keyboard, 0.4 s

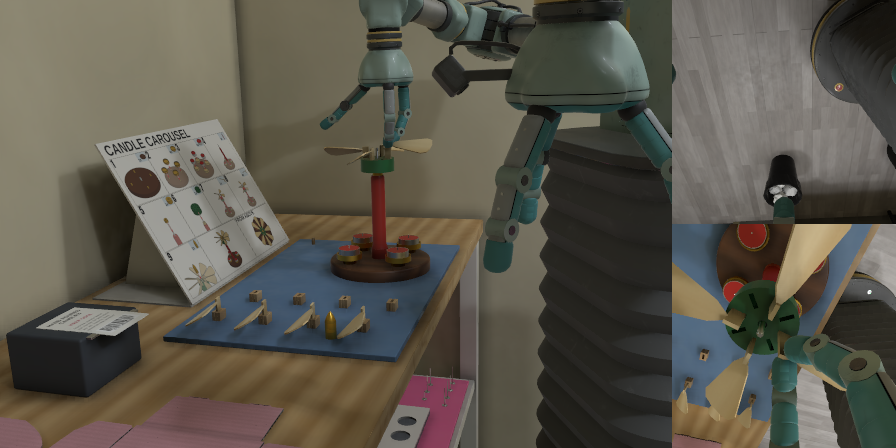R 82 145 1260, 0 100 0, 89 0 -45, 76, tips 0 -119 120, 7 5 147, -8 5 147. L 168 134 522, 0 100 0, -15 0 99, 142, tips 0 82 147, 71 -41 147, -71 -41 147. Base. Camera 389, -1 23 97, 100 4 0

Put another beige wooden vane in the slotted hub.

R> f7 x15
